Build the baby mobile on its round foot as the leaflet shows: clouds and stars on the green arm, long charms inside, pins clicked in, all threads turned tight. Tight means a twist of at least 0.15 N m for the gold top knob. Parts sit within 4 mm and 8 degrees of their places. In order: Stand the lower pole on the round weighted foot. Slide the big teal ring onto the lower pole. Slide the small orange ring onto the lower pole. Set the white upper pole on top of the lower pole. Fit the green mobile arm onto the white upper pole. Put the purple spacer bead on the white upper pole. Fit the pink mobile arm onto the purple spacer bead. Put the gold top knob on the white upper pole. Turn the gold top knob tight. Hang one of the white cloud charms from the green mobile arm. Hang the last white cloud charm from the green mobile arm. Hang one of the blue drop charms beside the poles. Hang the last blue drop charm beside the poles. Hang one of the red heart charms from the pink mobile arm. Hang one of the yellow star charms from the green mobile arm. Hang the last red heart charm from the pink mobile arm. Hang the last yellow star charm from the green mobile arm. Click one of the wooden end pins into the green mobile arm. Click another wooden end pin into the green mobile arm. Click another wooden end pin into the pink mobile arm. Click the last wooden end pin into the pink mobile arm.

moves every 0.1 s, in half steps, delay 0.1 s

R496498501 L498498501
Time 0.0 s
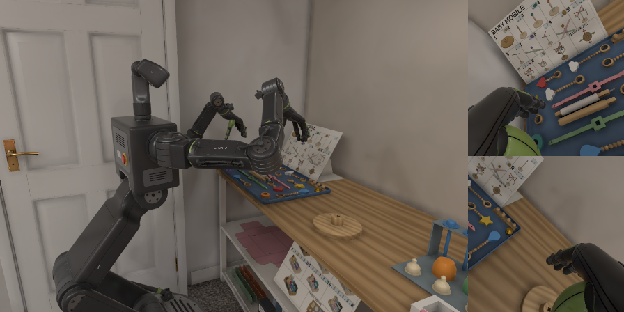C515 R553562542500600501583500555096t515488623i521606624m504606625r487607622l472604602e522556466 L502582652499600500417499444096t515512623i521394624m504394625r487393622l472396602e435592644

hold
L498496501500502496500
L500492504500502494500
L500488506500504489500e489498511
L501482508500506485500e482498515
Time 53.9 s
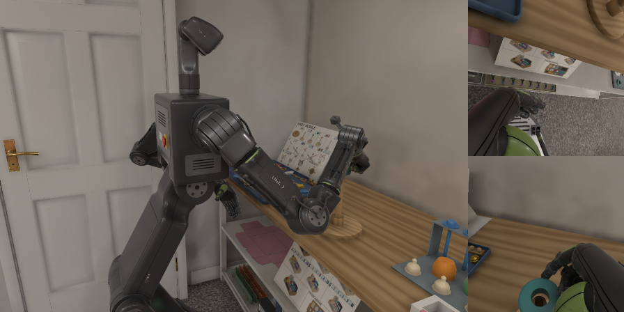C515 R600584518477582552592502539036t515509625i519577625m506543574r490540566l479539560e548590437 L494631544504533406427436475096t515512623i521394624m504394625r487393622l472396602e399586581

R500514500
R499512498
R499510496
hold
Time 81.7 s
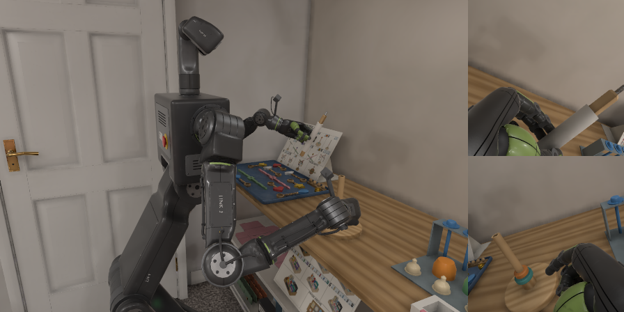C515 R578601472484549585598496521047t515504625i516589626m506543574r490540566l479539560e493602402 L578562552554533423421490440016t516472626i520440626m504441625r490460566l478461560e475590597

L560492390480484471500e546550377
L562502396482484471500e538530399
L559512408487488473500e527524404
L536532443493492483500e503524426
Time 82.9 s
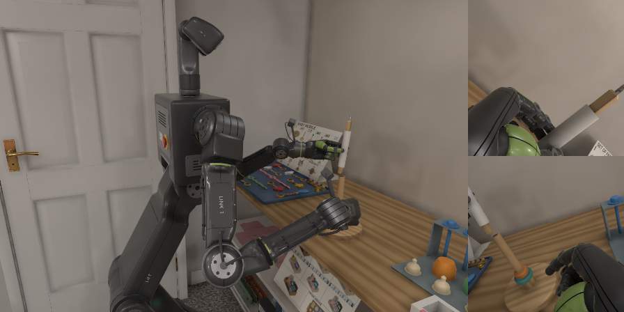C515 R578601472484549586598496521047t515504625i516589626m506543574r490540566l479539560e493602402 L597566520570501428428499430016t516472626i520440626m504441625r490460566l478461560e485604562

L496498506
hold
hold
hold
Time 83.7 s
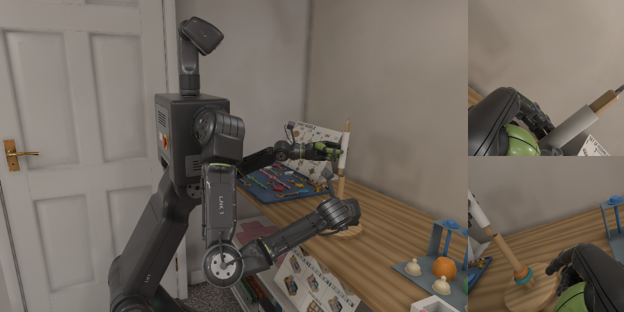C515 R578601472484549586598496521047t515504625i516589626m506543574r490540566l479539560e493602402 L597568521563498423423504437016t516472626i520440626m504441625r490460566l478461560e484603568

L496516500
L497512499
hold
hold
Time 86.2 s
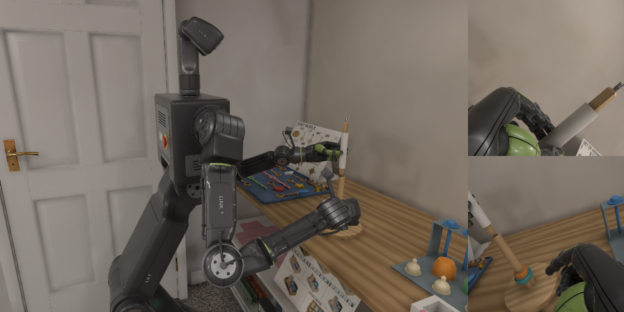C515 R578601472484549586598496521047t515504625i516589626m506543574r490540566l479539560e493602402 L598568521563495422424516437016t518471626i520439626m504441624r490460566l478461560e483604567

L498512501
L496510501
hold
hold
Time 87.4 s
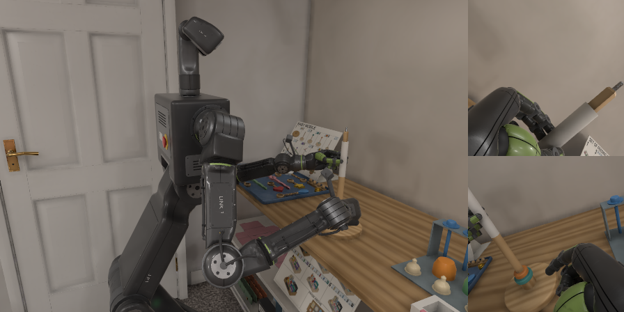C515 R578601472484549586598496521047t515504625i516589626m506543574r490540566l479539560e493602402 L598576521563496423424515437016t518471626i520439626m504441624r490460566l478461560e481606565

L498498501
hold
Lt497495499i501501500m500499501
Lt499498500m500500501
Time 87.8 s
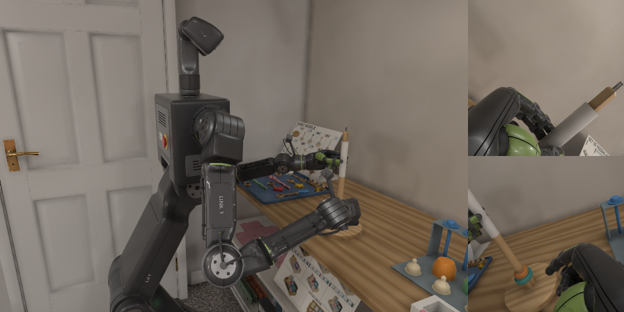C515 R578601472484549586598496521047t515504625i516589626m506543574r490540566l479539560e493602402 L598576521563496422423515438016t518471626i520439626m504441624r490460566l478461560e481605565

Lt500501500i500499500m500499500
Lt500503500i499498500m500498499
Lt500504499i499496499m500496499
Lt499509498i500489499m500488500
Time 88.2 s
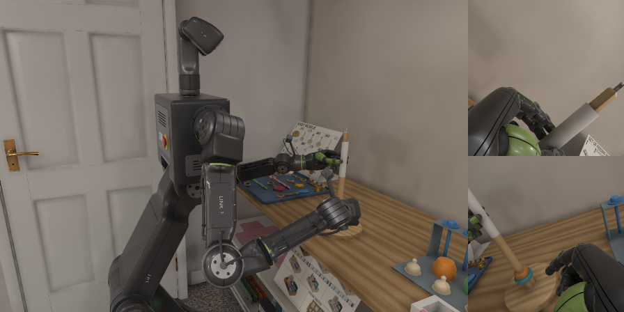C515 R578601472484549586598496521047t515504625i516589626m506543574r490540566l479539560e493602402 L598577521563496422423515438021t518474626i520437626m504439625r490460566l478461560e481605565

Lt498506499i502491500m501490501
Lt498502499i503495500m502494501
hold
Lm501499500
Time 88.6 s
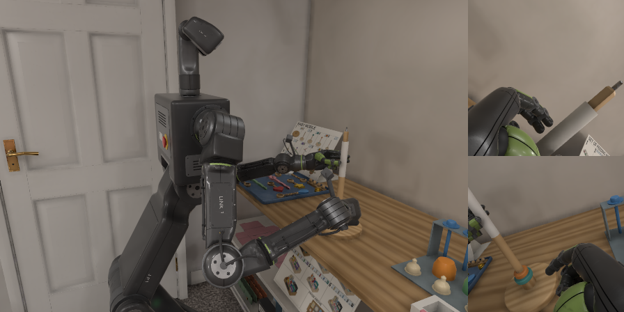C515 R578601472484549586598496521047t515504625i516589626m506543574r490540566l479539560e493602402 L598577521563496422423515438038t516481625i522427626m505428625r490460566l478461560e481605565

Lt499499500i501500500
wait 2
L481500523t500503500i500497500m500497500
L462500545
L447504568501496502500t500502500
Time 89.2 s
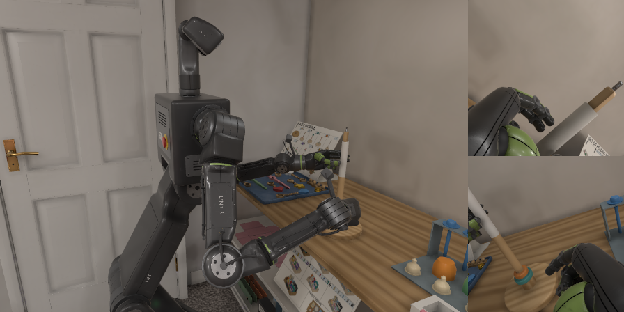C515 R578601471484549586598496521047t515504625i516589626m506543574r490540566l479539560e493602402 L597577523563496422423515438038t515480624i524427626m506427625r490460566l478461560e479606567

L447510583502492506500e441494564
L474524594511478517500e459494544
L506536598522464528500e485498512
L522544599525456535500e505500496
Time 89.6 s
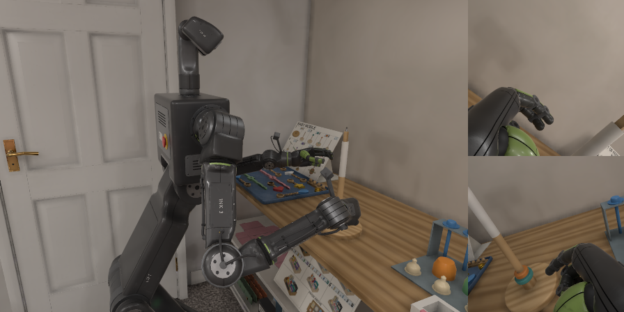C515 R578601472484549585598496521047t515504625i516589626m506543574r490540566l479539560e493602402 L588580541569503428428513432042t515482624i524425626m506425625r490460566l478461560e468605578

L522548601525454537500e520496496
L516550601525456542500e527490504
L506550603525460546500
R496496501 L495550603522464551500
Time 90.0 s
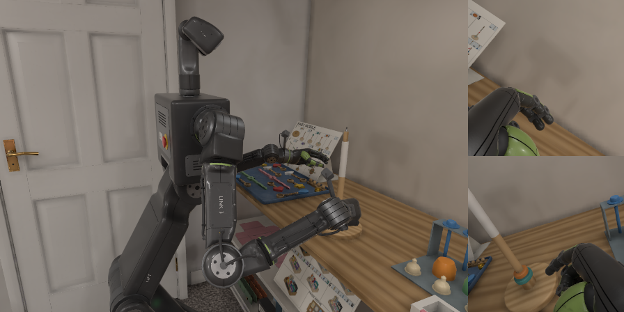C515 R578601472484549586598496521047t515504625i516589626m506543574r490540566l479539560e493602402 L593592563583536457450510414042t515482624i524425626m506425625r490460566l478461560e471604579

L486550602517468555500
L475548600513474560500
L465546597507480562500e535458540
L456542597500486565500
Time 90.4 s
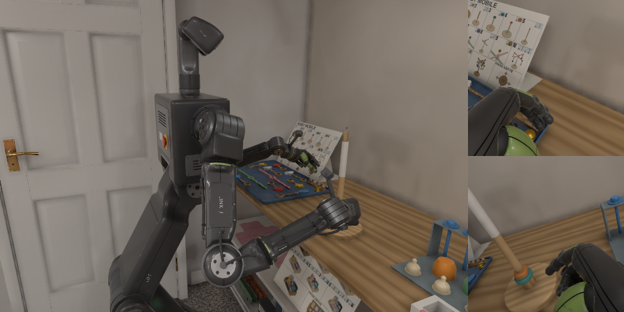C515 R578601472484549586598496521047t515504625i516589626m506543574r490540566l479539560e493602402 L590605587567572482468506405042t515482624i524425626m506425625r490460566l478461560e478599584

L448538598495492564500
L439534597493500563500
L435530596489508560500
L430526596489518549500
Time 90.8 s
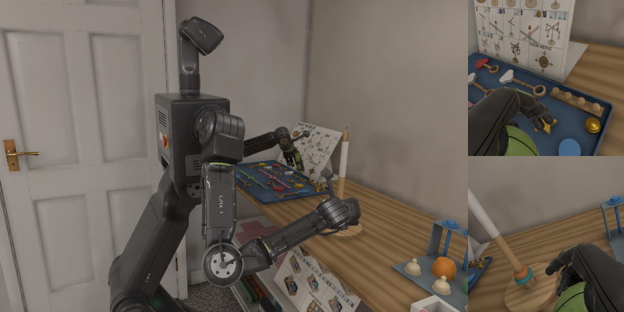C515 R578601472484549585598496521047t515504625i516589626m506543574r490540566l479539560e493602402 L578615608528595483475490404042t515482624i524425626m506425625r490460566l478461560e484589593

L423522595492526540500
L415516591498534529500
L412508588502540516500e434478552
L405504580509550505500e405484552
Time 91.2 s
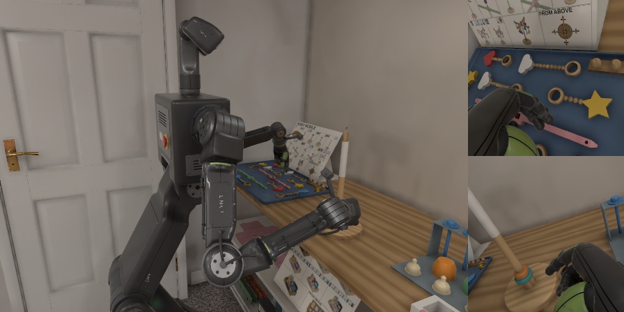C515 R578601472484549585598496521047t515504625i516589626m506543574r490540566l479539560e493602401 L560620628493597476463475410042t515482624i524425626m506425625r490460566l478461560e480581603

L401502571513556495500e381486547
L400498558516558485500
L402494547516560481500
L407500536515558479500
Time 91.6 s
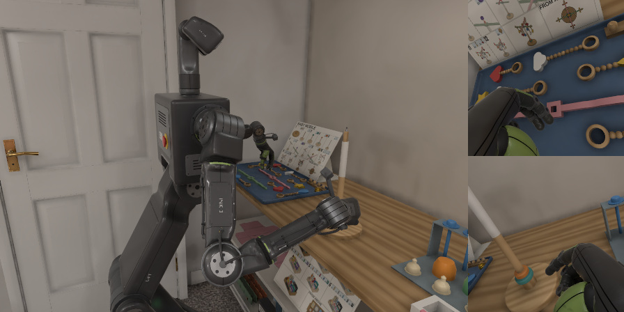C515 R578601472484549585598496521047t515504625i516589626m506543574r490540566l479539560e493602402 L539621644488599488430483430042t515482624i524425626m506425625r490460566l478461560e455577613

L418512528514550480500
L451534517508530486500
L483550505502510495500
L497536499
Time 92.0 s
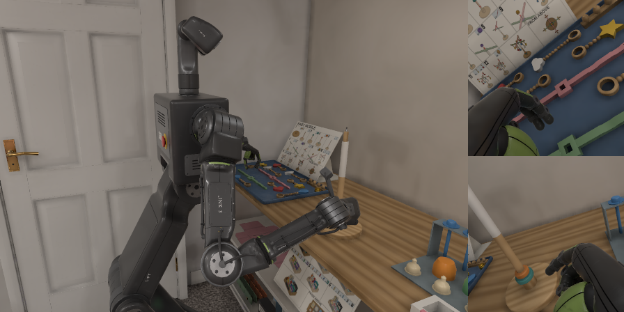C515 R577600472484549585598496521047t515504625i516589626m506543574r490540566l479539560e493602402 L523625651499600500409499458042t515482624i524425626m506425625r490460566l478461560e431570615

L501512497500500500500
hold
hold
L497498499
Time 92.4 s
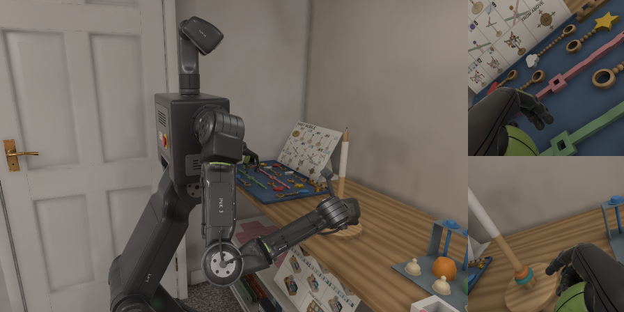C515 R578601472484549585598496521047t515504625i516589626m506543574r490540566l479539560e493602402 L523630651500600500409500459042t515482624i524425626m506425625r490460566l478461560e431572614

hold
L499508498
L501526497
L501538497
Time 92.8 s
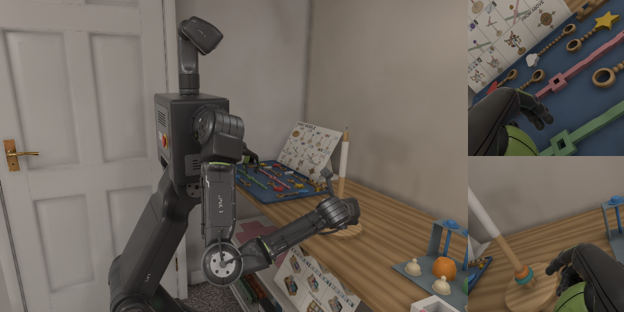C515 R577601472484549585598496521047t515504625i516589626m506543574r490540566l479539560e493602402 L523630652500600500409500459042t515482624i524425626m506425625r490460566l478461560e432572614

L499536498
L500524500502500499500
L499510498
L499500498
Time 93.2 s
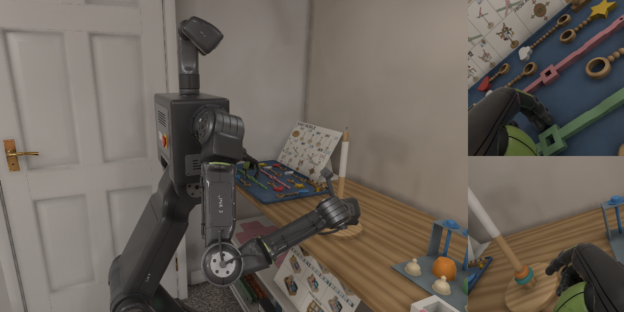C515 R578601472484549585598496521047t515504625i516589626m506543574r490540566l479539560e493602402 L523638652500600500409500459042t515482624i524425626m506425625r490460566l478461560e433576612

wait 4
L501496497
hold
hold
hold
Lt501490500i497510500m498511500
hold
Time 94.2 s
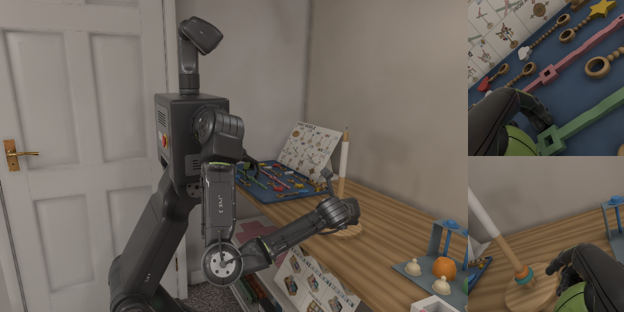C515 R578601472484549585598496521047t515504625i516589626m506543574r490540566l479539560e493602402 L523638651500600501409500459042t515482624i524425626m506425625r490460566l478461560e433576612

Lt501492500
Lt501493499i500505499m500506499
Lt501488499i500508499m500508498
Lt502484498i500510498m500509497
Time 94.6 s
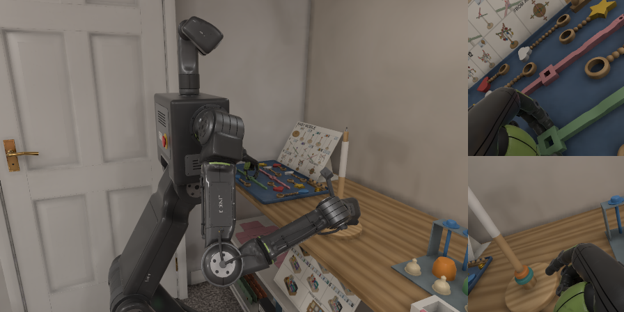C515 R578601472484549585598496521047t515504625i516589626m506543574r490540566l479539560e493602402 L523638651500600501409500459029t516476625i521433626m504433626r490460566l478461560e433576612

Lt502480496i500512497m500510496
Lt502476493i500512496m501511495
Lm501512494
hold
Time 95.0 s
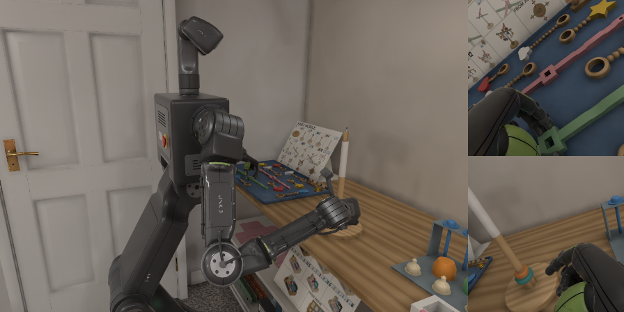C515 R577601472484549585598496521047t515504625i516589626m506543574r490540566l479539560e493602402 L523638651500600501409500459027t516476626i522434626m504434626r490460566l478461560e433576612

hold
hold
L499466496
L502432493
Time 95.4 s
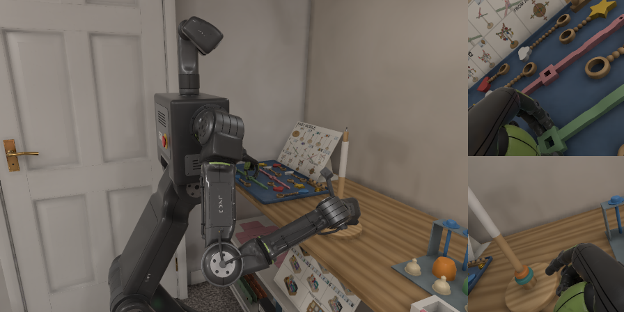C515 R577601472484549585598496521047t515504625i516589626m506543574r490540566l479539560e493602402 L523638651500600501409500459026t517476626i522434626m504435625r490460566l478461560e433576612

L513404484497504499500
L523390465495508498500
L536386449493512498500
L544390438491514499500
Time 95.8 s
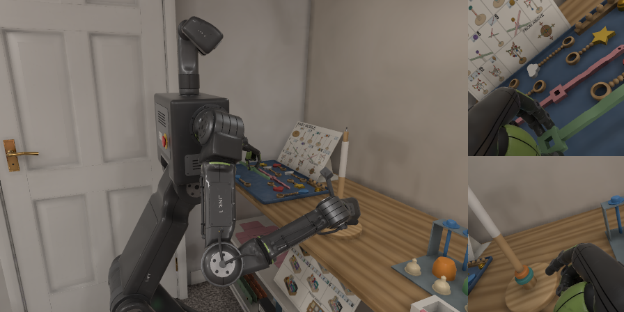C515 R577601472484549585598496521047t515504625i516589626m506543574r490540566l479539560e493602402 L526620648501600499408500462026t517476626i522434626m504435625r490460566l478461560e432569616

L548394430490516497500
L548398425490516497500
L550402420490518497500
L551404418492520497500
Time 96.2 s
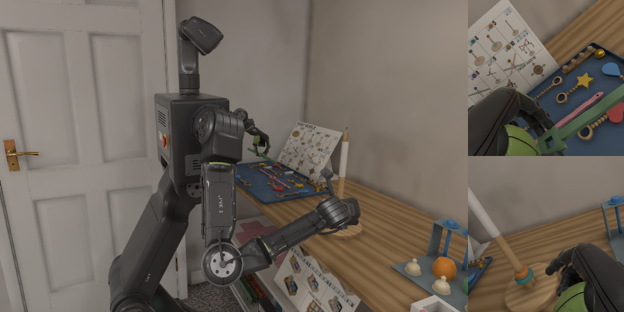C515 R578601472484549585598496521047t515504625i516589626m506543574r490540566l479539560e493602402 L536597633502600492404499472026t517476626i522434626m504435625r490460566l478461560e440566618

L552408413492520497500
L551414411492520497500
L552418407493522494500
L551420405496524495500
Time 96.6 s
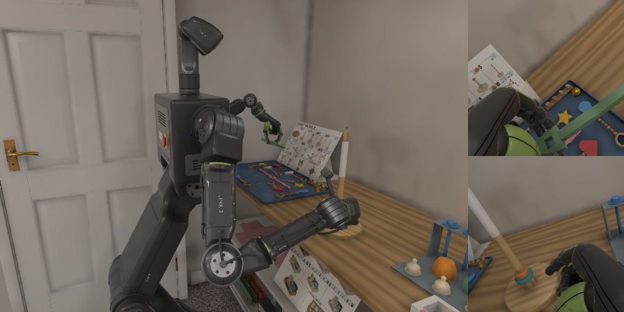C515 R578601472484549585598496521047t515504625i516589626m506543574r490540566l479539560e493602402 L548578614502599486401500487026t517476626i522434626m504435625r490460566l478461560e456566619

L552422402496524495500
L551424400496524495500
L552428398499524496500
L552428398500526496500
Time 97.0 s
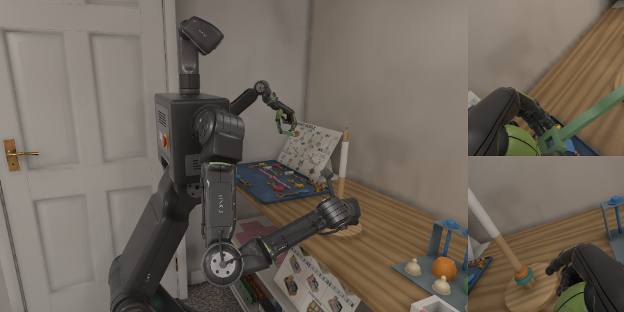C515 R578601472484549585598496521047t515504625i516589626m506543574r490540566l479539560e493602402 L560561593503598483400504505026t517476626i522434626m504435625r490460566l478461560e477562615

L552430398502526495500
L552432396503526497500
L553436393504528499500
L554440391506530498500
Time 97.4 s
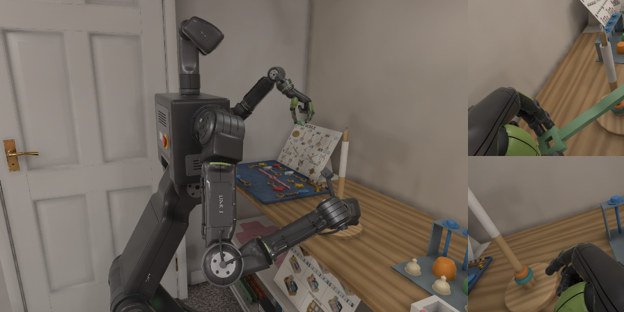C515 R578601472484549585598496521047t515504625i516589626m506543574r490540566l479539560e493602402 L572547571502599484403506524026t517476626i522434626m504435625r490460566l478461560e498552606

L554446391507530497500
L555452388507532497500e563430426
L556462386509534496500e555422421
L556472386511536496500
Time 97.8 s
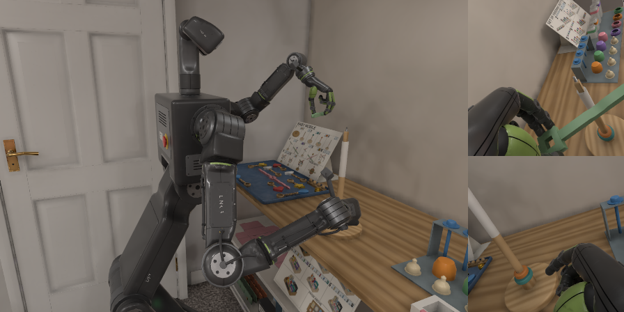C515 R578601472484549586598496521047t515504625i516589626m506543574r490540566l479539560e493602402 L584535547499599489412504547026t517476626i522434626m504435625r490460566l478461560e515538590

L556488386511538496500
L552506396511538496500e531440398
L533530436509524496500e510460449
L512544480503508497500e502494499
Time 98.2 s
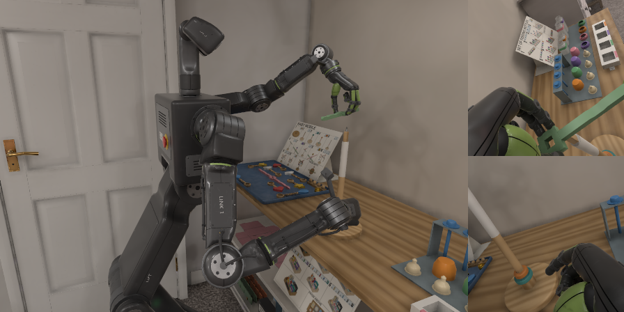C515 R578601471484549586598496521047t515504625i516589626m506543574r490540566l479539560e493602401 L597533522498600498429500570026t517476626i522434626m504435625r490460566l478461560e524523568

L500534504e497512519
Le499504509
hold
hold
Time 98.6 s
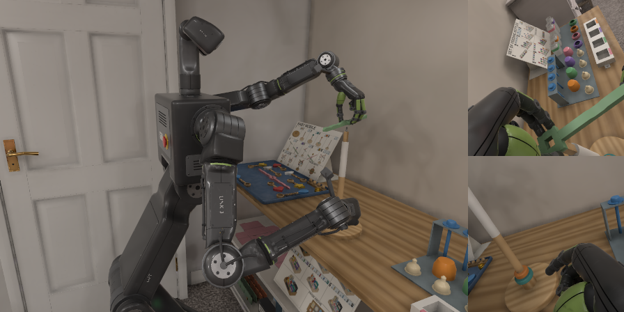C515 R578601472484549585598496521047t515504625i516589626m506543574r490540566l479539560e493602402 L599539520499600500431499573026t517476626i522434626m504435625r490460566l478461560e524523569

hold
hold
L495498504
L494498507
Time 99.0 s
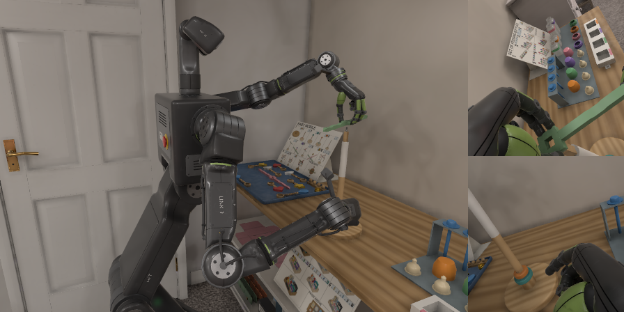C515 R578601471484549586598496521047t515504625i516589626m506543574r490540566l479539560e493602402 L599539519499600500431499573026t517476626i522434626m504435625r490460566l478461560e524523568

hold
hold
hold
L497512499502510506500
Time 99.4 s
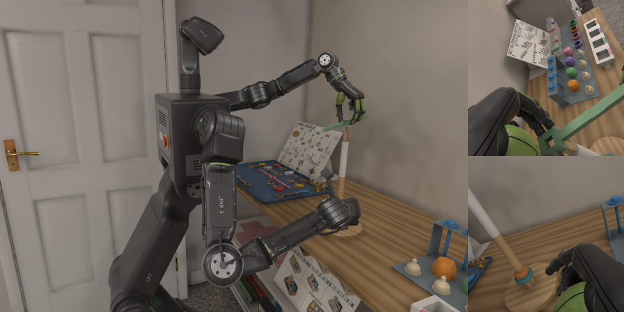C515 R578601472484549586598496521047t515504625i516589626m506543574r490540566l479539560e493602402 L599539520499600500431500573026t517476626i522434626m504435625r490460566l478461560e524523569

L499526496504516509500e506490472
L499528496503512507500e503492481
L498520501e499500498
L496516501e500504504
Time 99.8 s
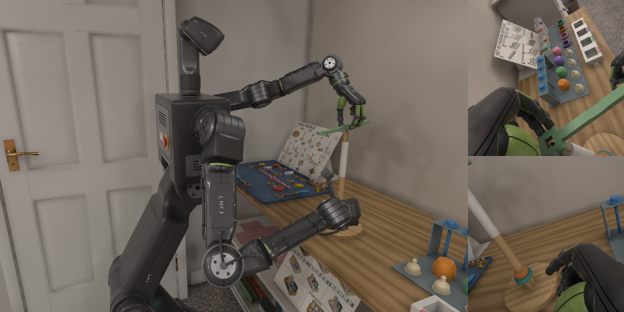C515 R578601471484549586598496521047t515504625i516589626m506543574r490540566l479539560e493602401 L599544519494600502437495578026t517476626i522434626m504435625r490460566l478461560e524522566

L495514504e498504507
hold
L496500501
hold
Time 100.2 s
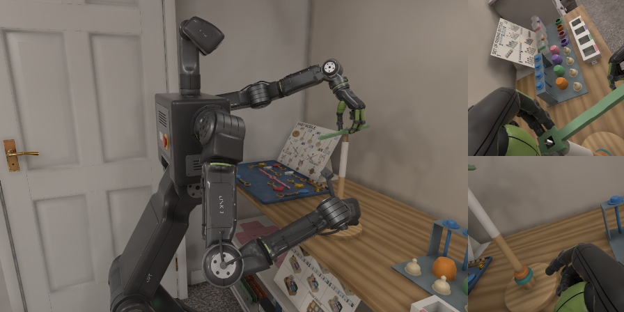C515 R578601472484549585598496521047t515504625i516589626m506543574r490540566l479539560e493602402 L599547519494600502438495578026t517476626i522434626m504435625r490460566l478461560e524523567

hold
L496498501
L496504501
L497522503e500506506
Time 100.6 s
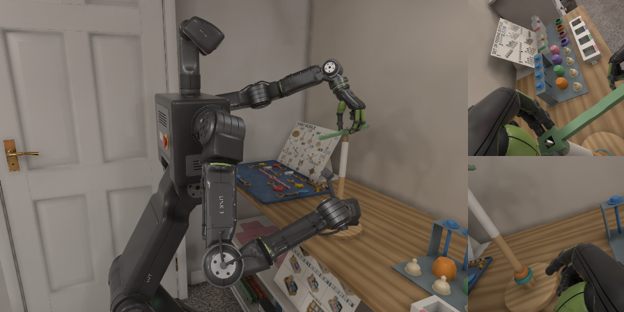C515 R578601472484549586598496521047t515504625i516589626m506543574r490540566l479539560e493602402 L599547519494600502438495578026t517476626i522434626m504435625r490460566l478461560e524523567

L497534503501498497500e498510516
L496532501e499514513
L496522501e500510506
L496508501e504504499
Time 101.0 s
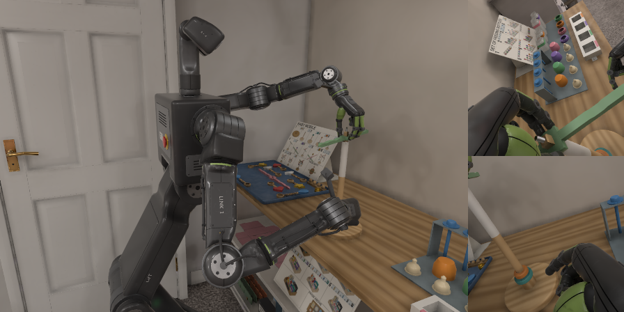C515 R578601472484549586598496521047t515504625i516589626m506543574r490540566l479539560e493602402 L599554519495600503437495577026t517476626i522434626m504435625r490460566l478461560e523525570

hold
hold
Lt498497499i500501500m500500501
Lt500499500i500501500m500501500
